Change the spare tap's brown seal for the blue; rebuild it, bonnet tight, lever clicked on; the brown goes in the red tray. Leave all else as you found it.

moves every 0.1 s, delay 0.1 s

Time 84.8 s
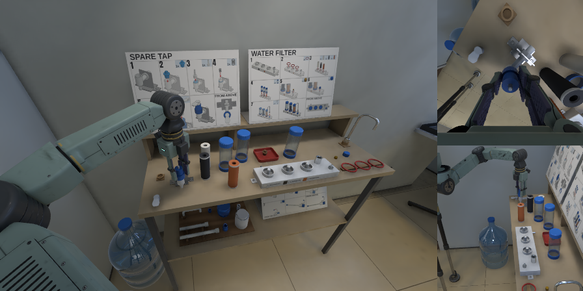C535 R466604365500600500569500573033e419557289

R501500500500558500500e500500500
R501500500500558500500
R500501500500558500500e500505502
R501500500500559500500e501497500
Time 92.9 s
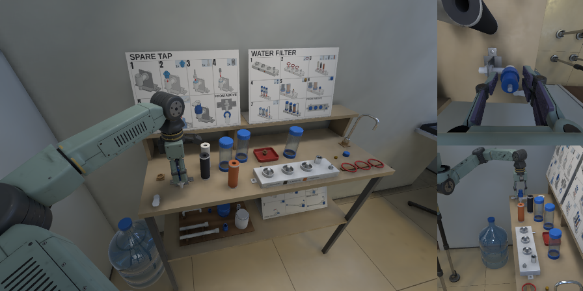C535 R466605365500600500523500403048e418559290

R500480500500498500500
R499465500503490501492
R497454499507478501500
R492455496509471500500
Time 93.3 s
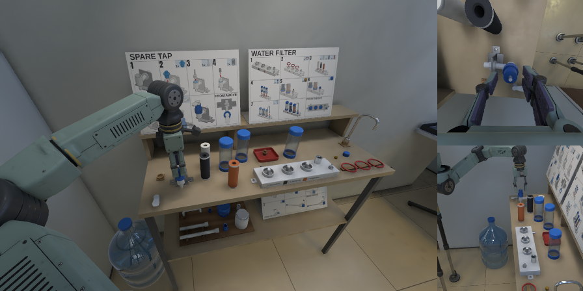C535 R466595365499600503532503405047e419555289

R486466493509471499500
R481483490509470498500
R477501488510469497500
R475515487511467496500
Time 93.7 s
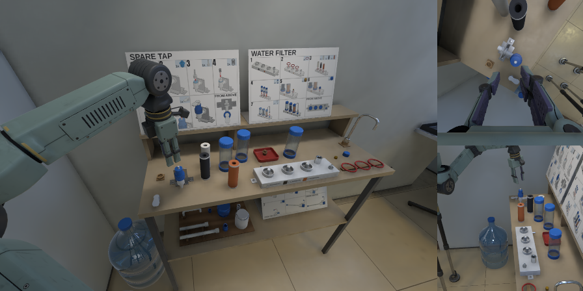C535 R459583362497599516569514429040e418546279

R476524487512466494500
R477529488513465493500
R480533489513465491500
R483538491513466490500
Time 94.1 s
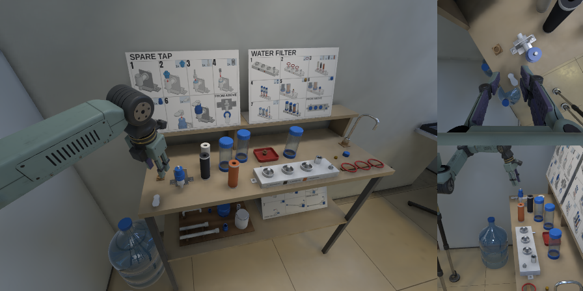C535 R450593357494595531595515473040e411549262

R487543494513468489500
R491543496511474490500
R496532498507484494500
R499521499503492497500
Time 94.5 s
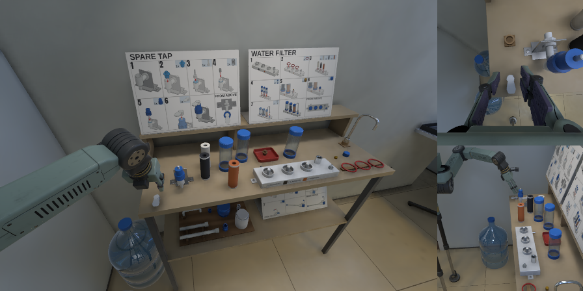C535 R445610355492590543599502515040e407558249

R500511499
hold
R500500500500500500500
hold
hold
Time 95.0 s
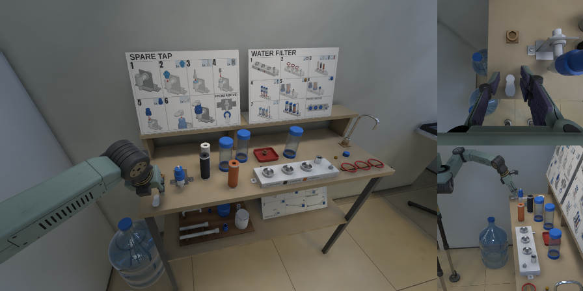C535 R445614355491589544598500519040e407562248

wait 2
R500509500
R500517500
R501518501
R501513501
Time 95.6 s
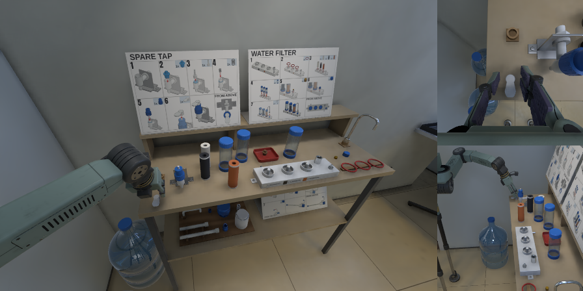C535 R445618355491589544598500519040e406564249

R500508500
hold
hold
R500500499500500500460
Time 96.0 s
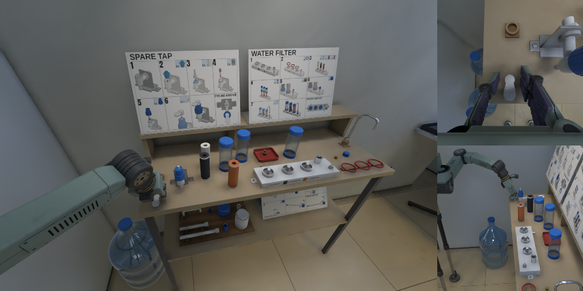C535 R445621355491589544598500519040e406565249

hold
R500500500
hold
hold
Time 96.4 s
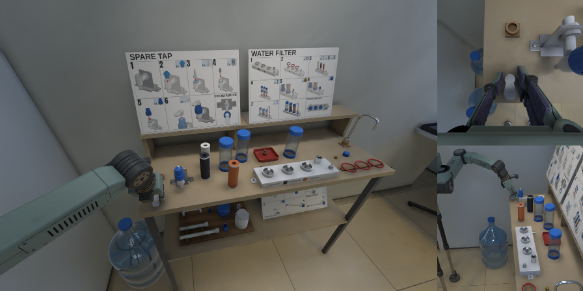C535 R445621355491589544598500519021e406565249

hold
hold
hold
hold
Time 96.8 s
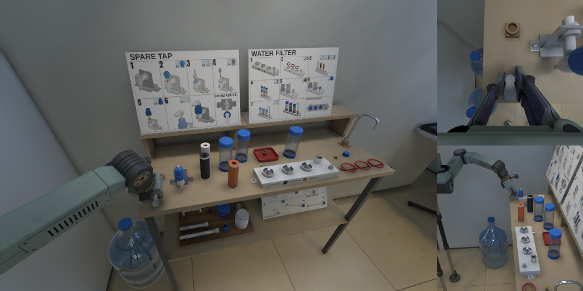C535 R445621355491589544598500519020e406565249

hold
R500488500
R501474501
R506459503
R512453506
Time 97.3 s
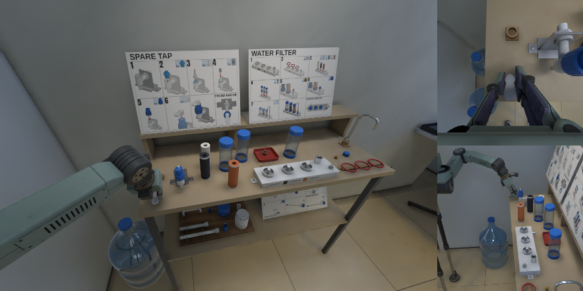C535 R445614355491589544598500519020e407560249

R521452510
R527455514500499500500
R532459517e512475532
R534464517500499500500e509490539
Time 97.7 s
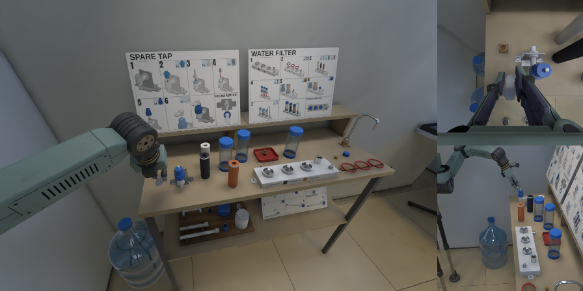C535 R453597359491589544598500520020e410552256

R529476514e507498534
R521488511
R512500507
R505509503
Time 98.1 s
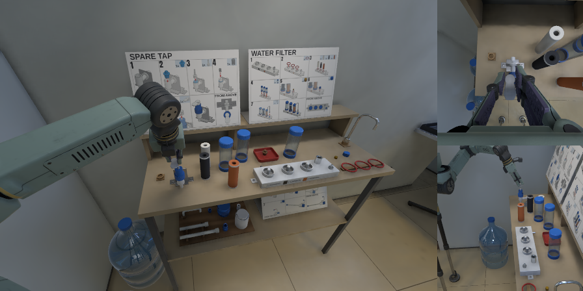C535 R464586364490589544598500521020e414548269

R501510501
R499506500
hold
hold
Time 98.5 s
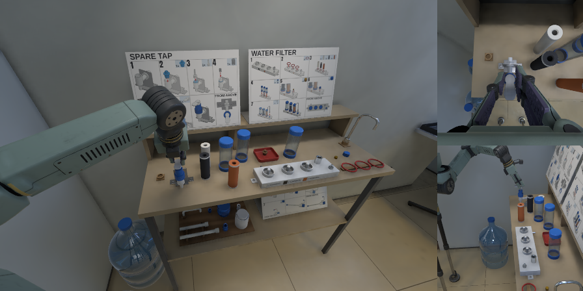C535 R466589365491589544598500520020e414548270

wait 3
R501501500
R501503499
R500507499
R500509500
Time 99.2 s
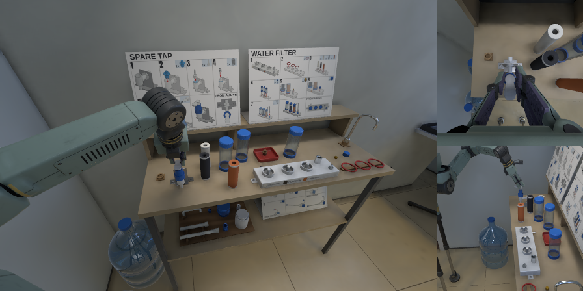C535 R466589365491589544598500520020e414549270

R500507500
R500504500
hold
hold
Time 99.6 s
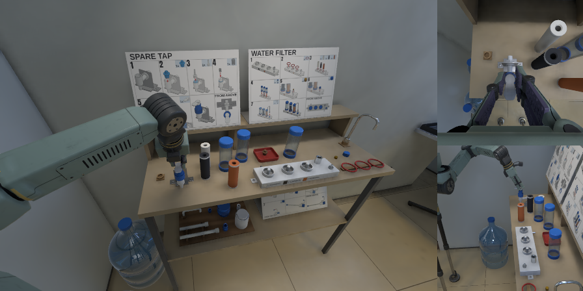C535 R466592365491589544598500520020e413550270

hold
R500503500
R500506500
R500508500
R500510500
